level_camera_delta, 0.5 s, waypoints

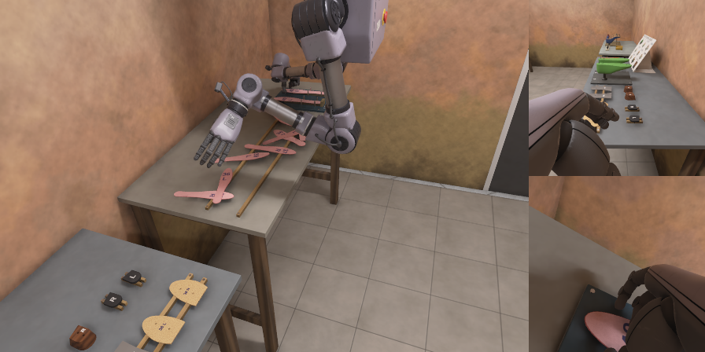R 57 806 1868, -5 100 5, 54 -1 84, 29, tips 16 16 109, 24 76 110, 5 43 72, -11 40 64, -27 38 58. L -226 575 955, -61 79 4, 13 5 99, 96, tips 15 12 123, 26 -105 124, 5 -106 125, -16 -106 122, -40 -102 103. Base. Camera 1628, -5 58 81, 100 9 0

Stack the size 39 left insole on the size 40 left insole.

R500482500500500500501t500500500i500499500m500500501r500500501l500500500 B500500500
